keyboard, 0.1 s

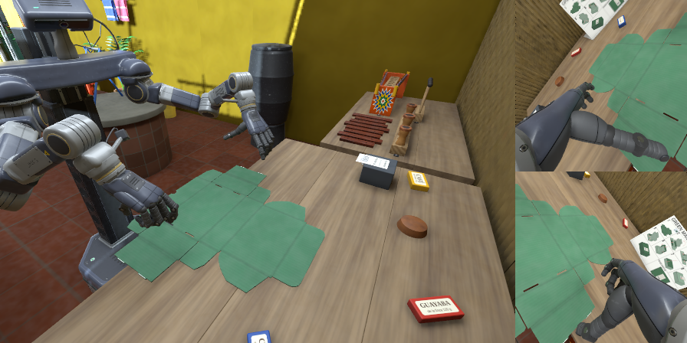R -249 413 432, -9 100 1, 99 9 -11, 73, tips 26 -16 118, 23 93 115, 5 52 96, -11 47 88, -23 44 79. L -17 413 807, -5 100 8, -55 -9 83, 96, tips 82 27 93, 26 -135 103, 5 -113 115, -15 -103 109, -30 -90 96. Base. Camera 1334, 1 53 85, 100 -1 0

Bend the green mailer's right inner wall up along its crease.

R> z19 thumb 1 -2 -1 index 0 5 -1 middle 0 4 4 ring 0 3 3 little 0 3 3 L> thumb 3 -1 -2 index 0 -1 -2 middle 0 -2 0 ring 1 -2 0 little -1 -1 0
